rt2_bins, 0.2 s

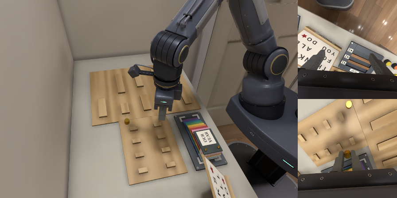R 471 -248 85, 0 0 -100, -66 -75 0, 17. L 459 183 196, 0 0 -100, 0 100 0, 110. Base. Camera 747 60 551, -42 -58 -70, -83 56 3

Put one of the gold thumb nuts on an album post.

0 119 162 129 128 128 183 230 128 128 128 128 128 128 0 128 128 128
